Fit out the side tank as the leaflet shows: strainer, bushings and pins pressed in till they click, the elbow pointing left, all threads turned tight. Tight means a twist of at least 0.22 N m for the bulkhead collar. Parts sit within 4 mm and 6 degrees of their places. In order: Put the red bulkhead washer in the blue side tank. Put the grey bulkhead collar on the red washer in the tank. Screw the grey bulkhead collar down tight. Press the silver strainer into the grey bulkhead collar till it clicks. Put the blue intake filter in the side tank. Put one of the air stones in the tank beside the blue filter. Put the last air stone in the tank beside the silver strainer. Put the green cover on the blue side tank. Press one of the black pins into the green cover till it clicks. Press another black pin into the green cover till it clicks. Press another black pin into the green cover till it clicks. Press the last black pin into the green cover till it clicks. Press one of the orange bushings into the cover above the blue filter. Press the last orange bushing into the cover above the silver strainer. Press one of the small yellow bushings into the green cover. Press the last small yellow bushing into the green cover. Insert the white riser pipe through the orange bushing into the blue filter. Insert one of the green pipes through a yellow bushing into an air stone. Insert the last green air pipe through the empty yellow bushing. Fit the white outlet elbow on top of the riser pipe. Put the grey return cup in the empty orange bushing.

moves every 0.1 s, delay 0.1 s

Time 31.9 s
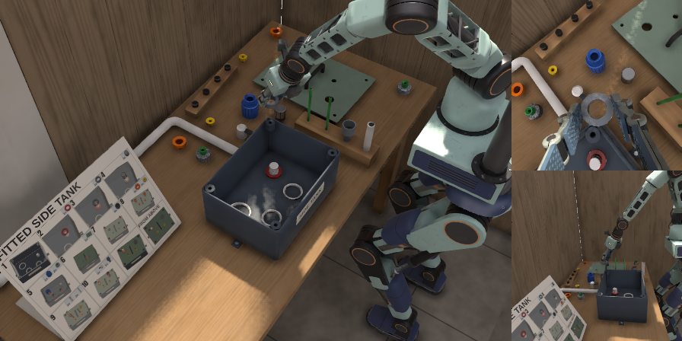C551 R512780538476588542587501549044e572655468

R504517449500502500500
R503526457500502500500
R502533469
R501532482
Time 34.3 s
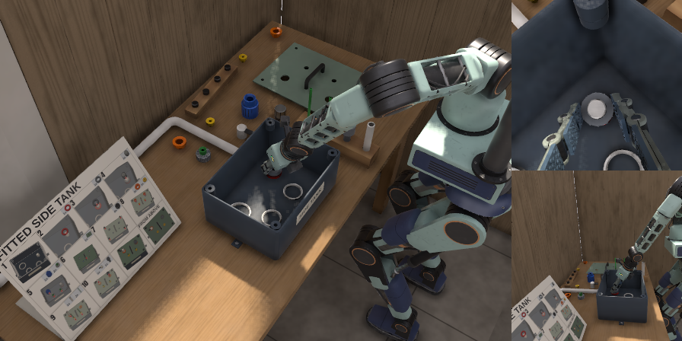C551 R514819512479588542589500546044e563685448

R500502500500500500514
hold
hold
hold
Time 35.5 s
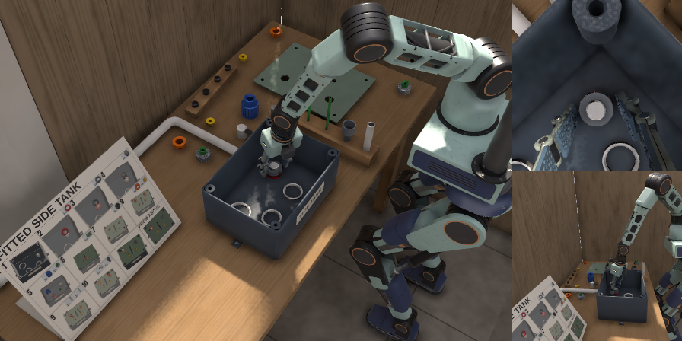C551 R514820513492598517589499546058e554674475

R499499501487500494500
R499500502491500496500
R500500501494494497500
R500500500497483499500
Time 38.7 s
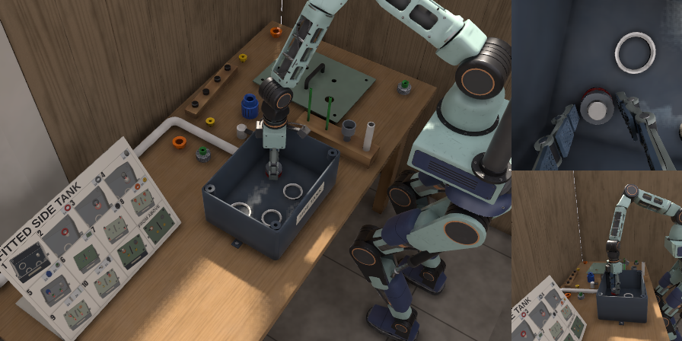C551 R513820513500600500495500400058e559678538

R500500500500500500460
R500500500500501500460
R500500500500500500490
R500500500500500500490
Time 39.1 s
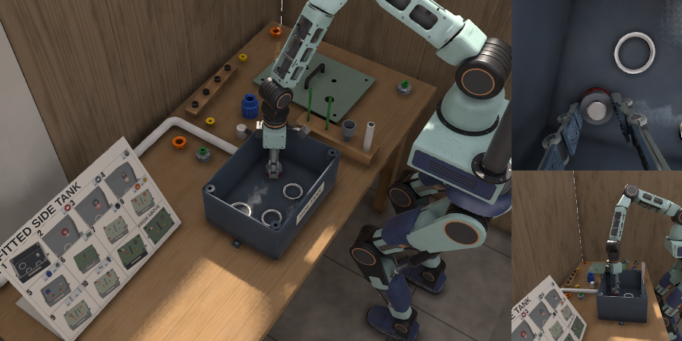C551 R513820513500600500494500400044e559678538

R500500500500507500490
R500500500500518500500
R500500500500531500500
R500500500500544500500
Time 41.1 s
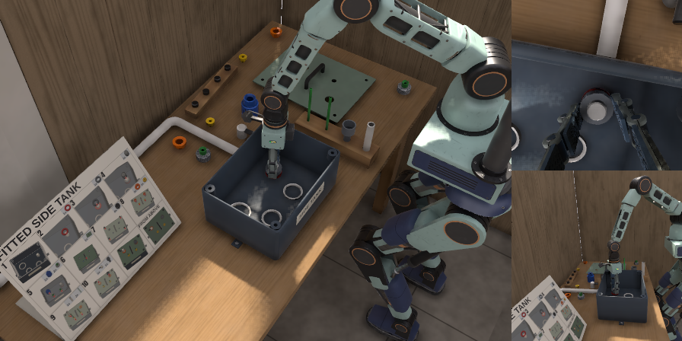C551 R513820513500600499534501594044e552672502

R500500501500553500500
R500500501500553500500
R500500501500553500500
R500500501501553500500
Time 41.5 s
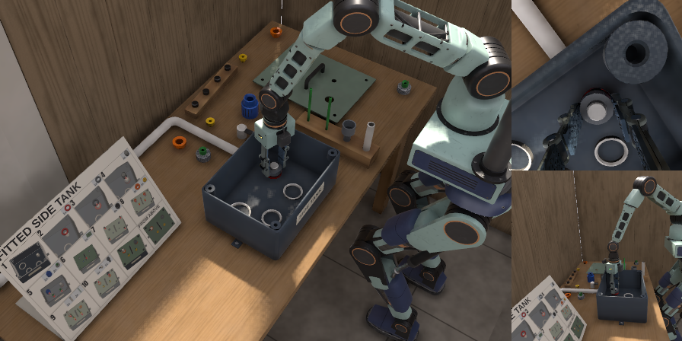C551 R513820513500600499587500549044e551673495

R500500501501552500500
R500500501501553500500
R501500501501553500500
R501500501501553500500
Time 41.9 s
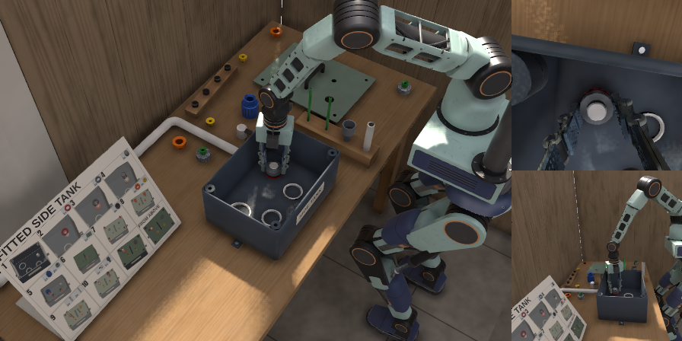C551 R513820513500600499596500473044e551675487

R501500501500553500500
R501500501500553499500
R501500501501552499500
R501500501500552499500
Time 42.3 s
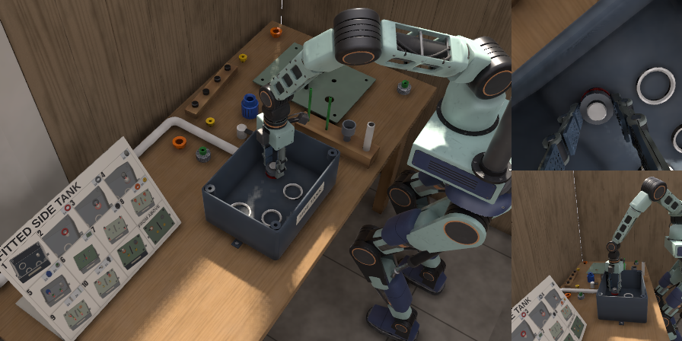C551 R513820513500600499547500412044e551679478

R501500501500547500500
R501500501500538500500e501510484
R501500501500525499500
R501500501500511499500
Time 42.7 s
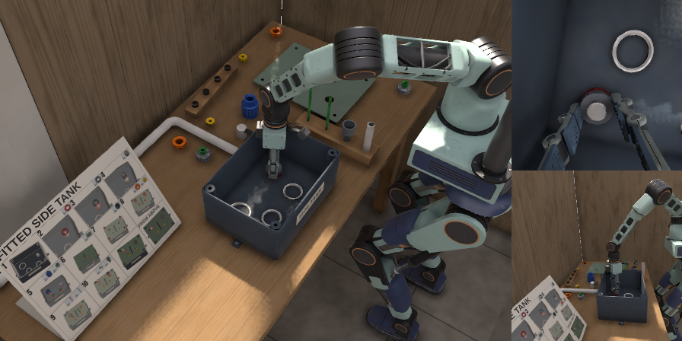C551 R513820513500600499483499402044e551684470

hold
hold
R501500501500500500514
hold
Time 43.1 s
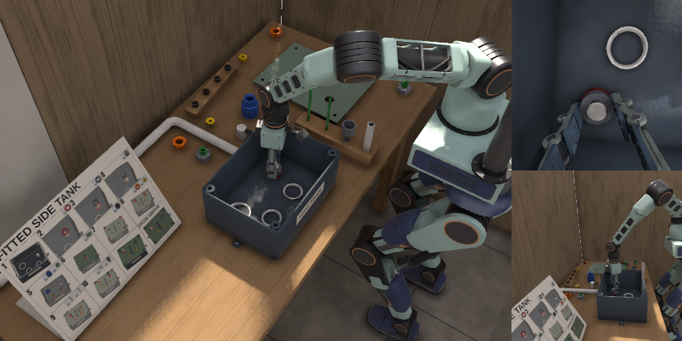C551 R513820513500600499480499402044e551684470

hold
hold
R500500499500497500500
R500500499500487500500
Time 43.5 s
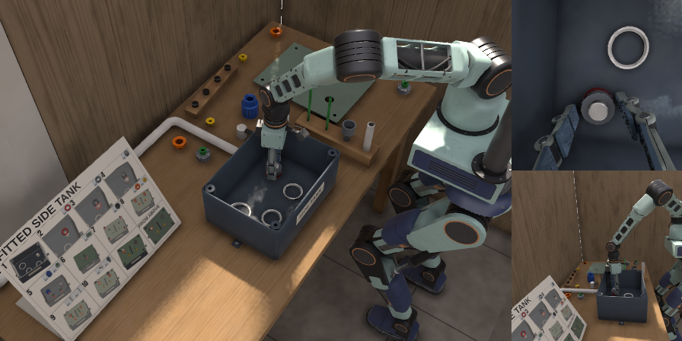C551 R513820513500600499481499402058e551684470

R500500500500475500500
R500500500500462500500
R500500500500452500500
R500500500500448500500
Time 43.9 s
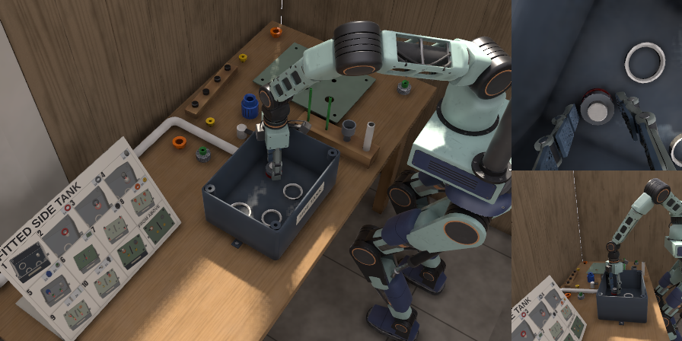C551 R513820513500600499524499403058e551682473

R500500500500447500500
R500500500500446500500
R500500500500446500500
R500500500500447500500
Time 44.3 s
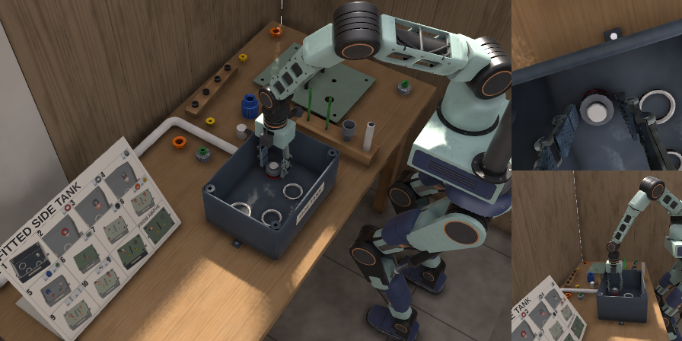C551 R513820513500600500587500450058e551678481

R500500500500448500500
R500500500500448500500
R500499500500447500500
R500500500500446500500e501496518
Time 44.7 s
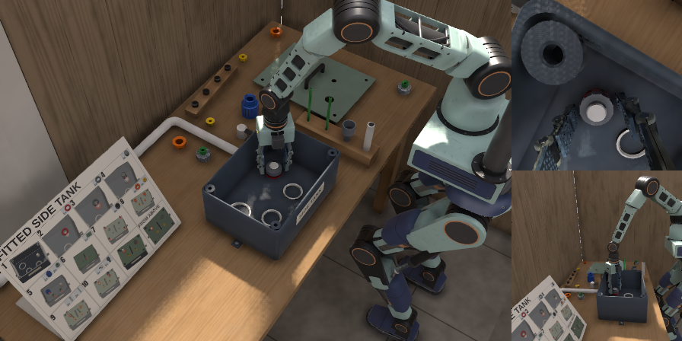C551 R513820513500600500596500527058e551674490

R500500500500447500500
R500500500500448500500
R500500500500448499500
R500500500500447499500
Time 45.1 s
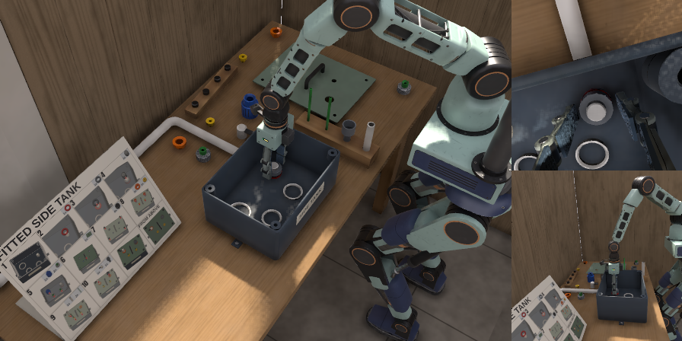C551 R513820513500600500548500588058e552672499

R500500500500447500500
R500500500500447500500
R500500500500447500500
R500500500500448500500
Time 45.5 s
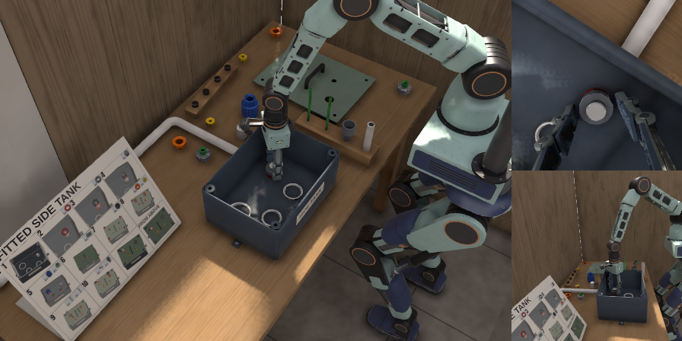C551 R513820513500600500470500595058e553672507

R500500500500448500500
R500500500500447499500
R500500500500448499500
R500500500500448500500
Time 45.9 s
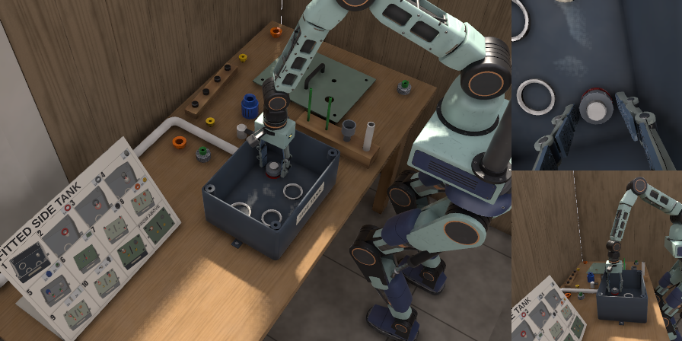C551 R513820513500600500411500545058e554672515

R500500500499448500500
R500500500499448500500e503503518
R500500500500448500500
R500500499500447500500
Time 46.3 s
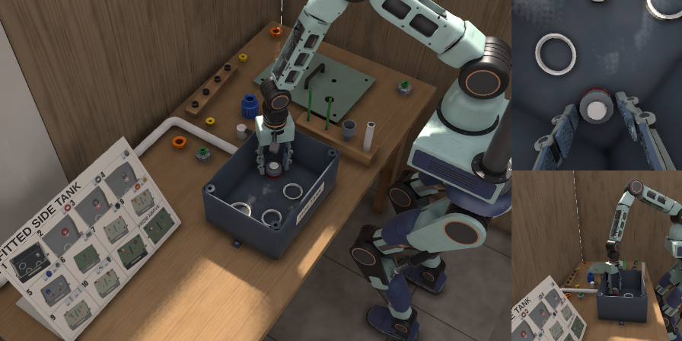C551 R513820513500600500409500459058e555674525

R500500500500448500500
R500500501500448501500
R500500500500449501500
R500500500500457500500
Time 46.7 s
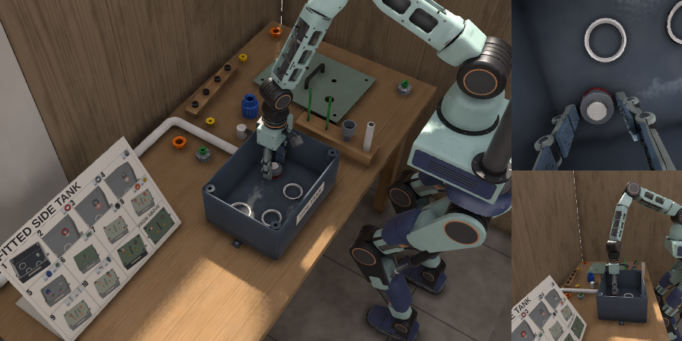C551 R513820513500600500456500410058e557676531

R500500500500468499500
R500500500500483500500
hold
R500500500500499500500
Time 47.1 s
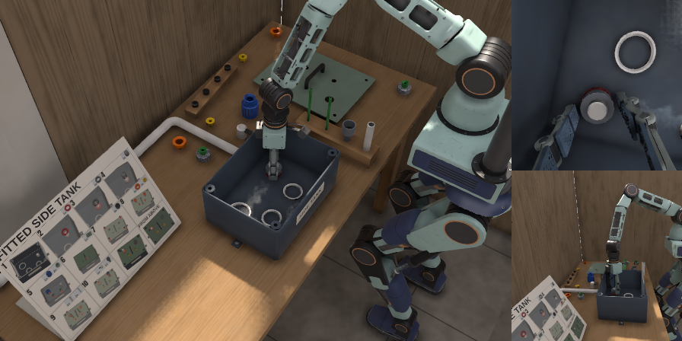C551 R513820513500600500494500400058e558678537

R500500500500500500460
R500500499499500500460
R500500499500500500460
hold
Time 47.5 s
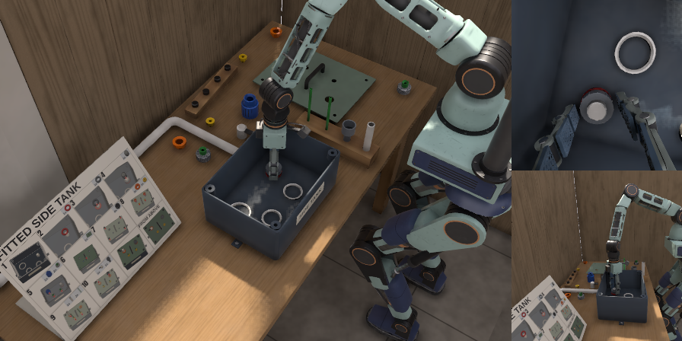C551 R513820513500600499495499400058e558678537

hold
R500500501500500500460
R500500501500500500460
R500500500500500500490
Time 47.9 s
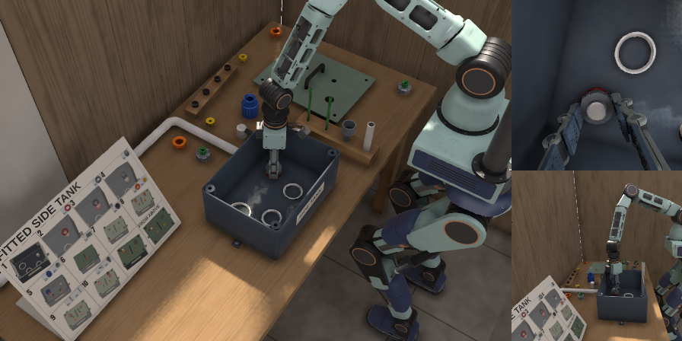C551 R513820513500600500495500400044e558678537

R500500500500502500490
R500500500500513500490
R500500500500525500500
R500500500499538500500
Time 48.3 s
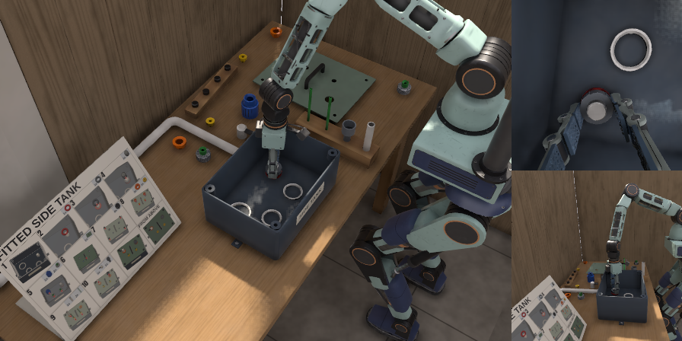C551 R513820513500600500482500402044e558678536

R500500500499548500500
R500500500500552500500
R500500500500553500500
R500500500500553500500
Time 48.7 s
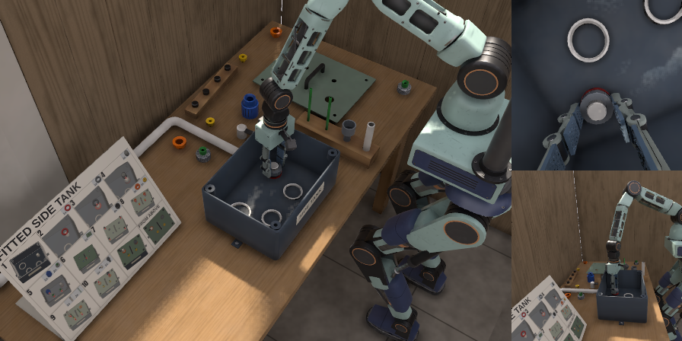C551 R513820513500600500416500446044e556674527

R500500500500553500500
R500500500500553500500
R500500500500552500500
R500500500500553500500
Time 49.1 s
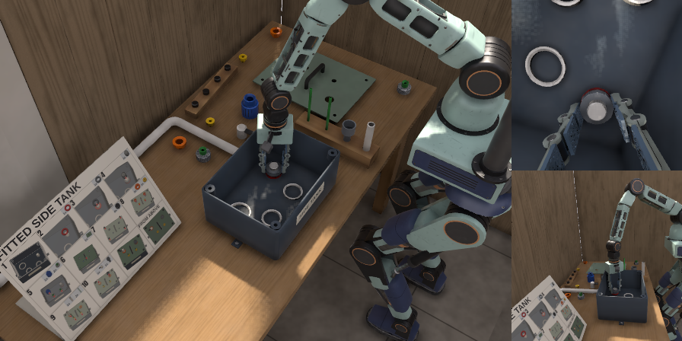C551 R513820513500600500402500522044e554673519

R500500500500553500500
R500500500500552500500
R500501500500553500500
R499501500500553500500
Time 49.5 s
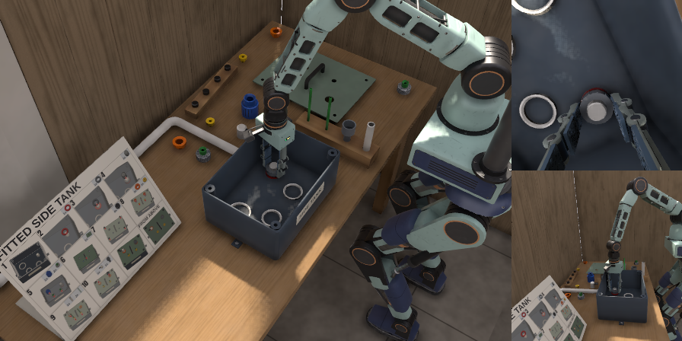C551 R513820513500600500439500579044e553672513

R499501500500553500500e497501478
R499501500500552500500
R499501500500553500500
R500501500500552500500
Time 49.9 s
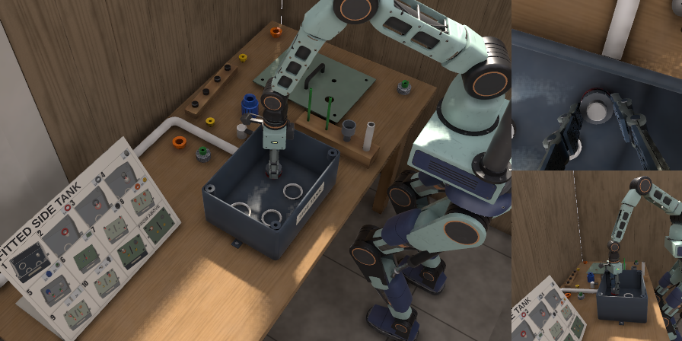C551 R513820513500600500515500599044e552672504

R500501500500553500500
R500501500500553500500
R500501501500553500500
R500501501500553500500
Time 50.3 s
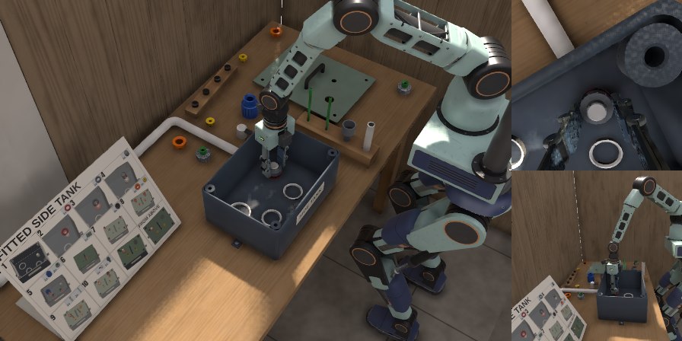C551 R513820513500600500581500558044e551673496

R500501501500553500500
R500501500500553500500
R500501500500553500500
R500501500501552500500
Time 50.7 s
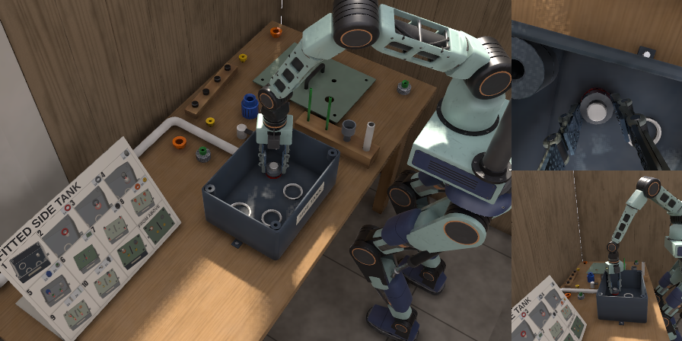C551 R513821513500600499598500482044e551676488

R500501500501552500500e500510476
R500501501501553500500
R500501500501553500500
R500501500500553500500
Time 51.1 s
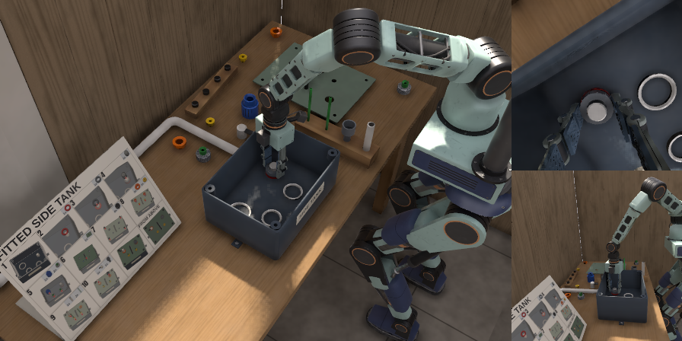C551 R513821513500600499556499417044e551679479

R500501500500551500500
R500501500500543500500e501511483
R500501500500533500500
R500501500500518500500
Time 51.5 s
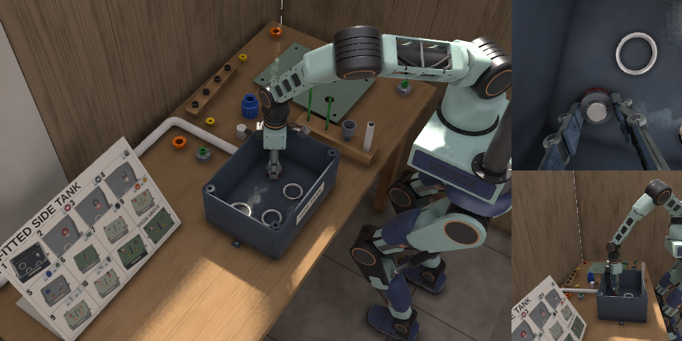C551 R513821513500600499490499400044e551683472

hold
hold
R500501500500500500514
hold
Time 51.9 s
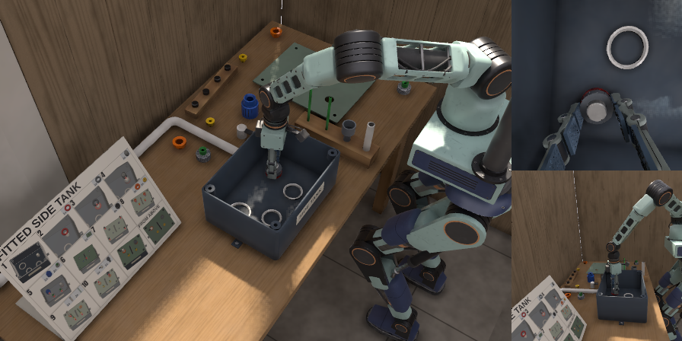C551 R513821513500600499480499402044e551684470

hold
hold
R500500500500498500500
R500500500500488500500
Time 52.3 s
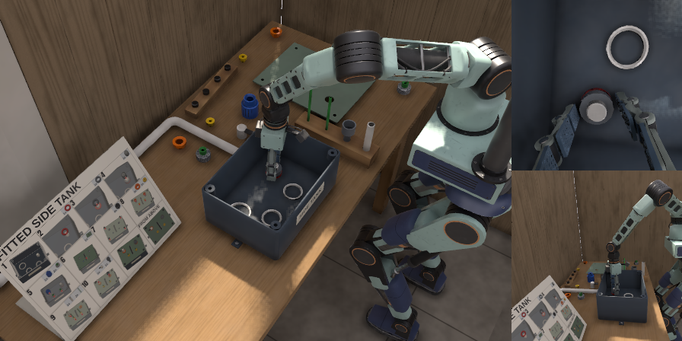C551 R513821513500600499480499402058e551685470

R500499500500475500500
R500499500500462500500
R501500500500452500500
R500500500500447500500
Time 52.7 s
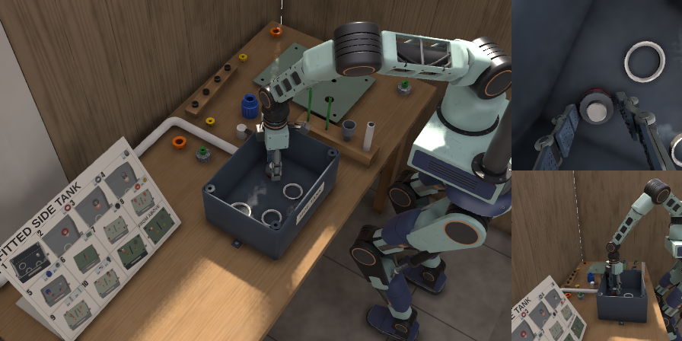C551 R513821513500600499524500403058e551682473

R500500500500447500500
R500500500500447500500
R500500500500447500500
R500500500500447500500e500493516
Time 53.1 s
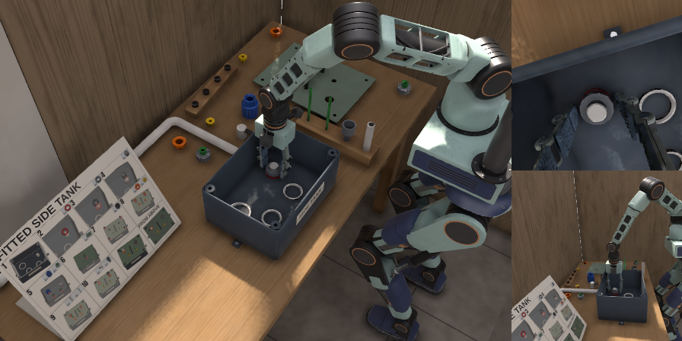C551 R513821513500600500591500458058e551677484

R500500500500447500500
R500500500500447500500
R499500501500447500500
R500500500500447500500
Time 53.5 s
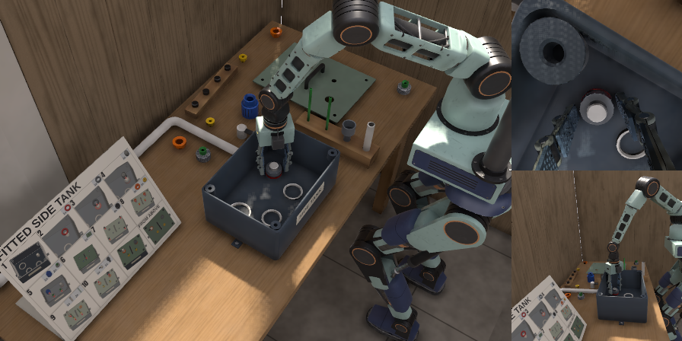C551 R513821513500600500596500526058e551675490

R500500500500447500500
R500500500500448500500
R500499500500447500500
R500499500500448500500
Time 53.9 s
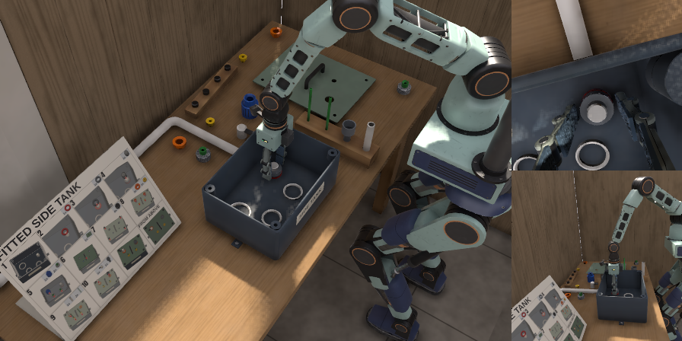C551 R513821513500600500548500588058e551673498

R500500500500447500500
R500501500500448499500
R500500500500448500500
R501500500500448500500
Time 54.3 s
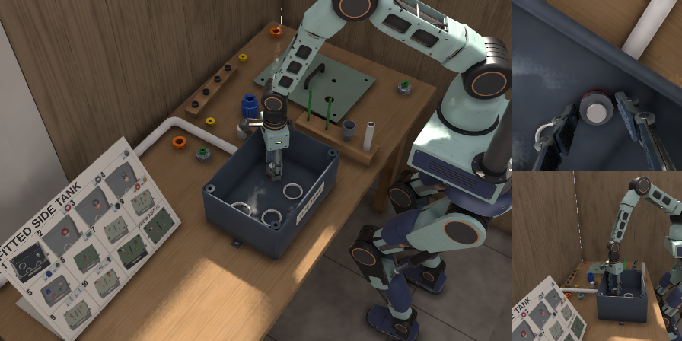C551 R513821513500600500461500592058e552672509

R501500500500448500500
R500500500500447500500
R500500500500448500500
R500500500500447500500
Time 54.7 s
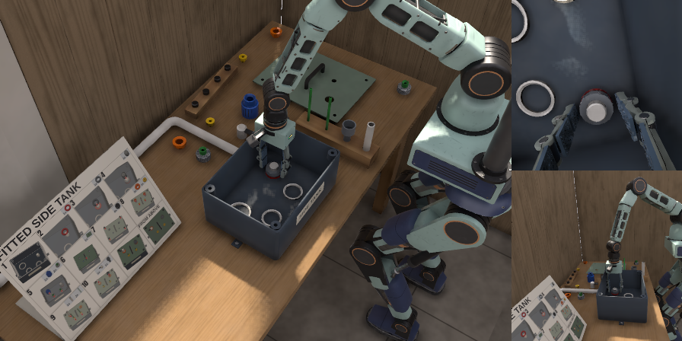C551 R513821513500600500407500537058e554673517

R500500500500447500500e503503517
R500500500500447500500
R500500500500448500500
R500500500500448500500
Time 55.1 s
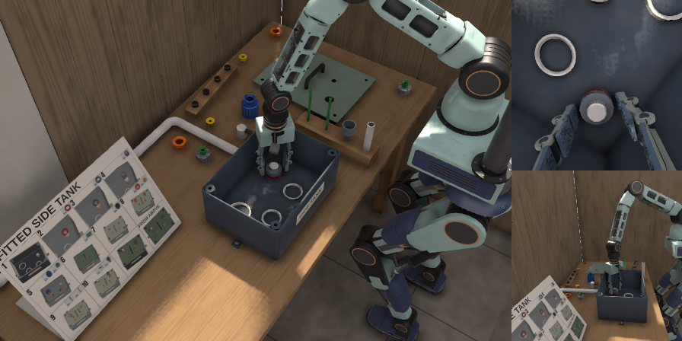C551 R513820513500600500409500459058e555674525

R500500500500447500500
R500500500500447500500
R500500501500449500500
R500500500500457500500
